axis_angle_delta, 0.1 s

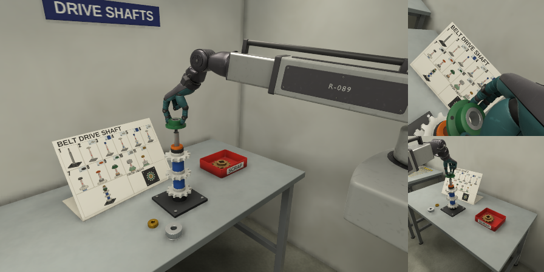R 672 311 333, 0 -1 -100, 89 45 0, 43, tips 15 19 122, 24 76 123, 6 78 123, -8 29 65, -17 31 56. Base. Camera -82 680 560, 79 -51 -33, -55 -84 -1

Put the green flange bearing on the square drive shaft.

position: -0.1 0.0 -1.2; gripper: 2.8; thumb: 0.2 2.2 -0.6; index: -0.1 -1.2 -0.2; middle: 0.0 -1.1 -0.3; ring: 0.0 0.0 -0.1; little: 0.1 0.0 0.1
base: 0.0 0.0 0.0
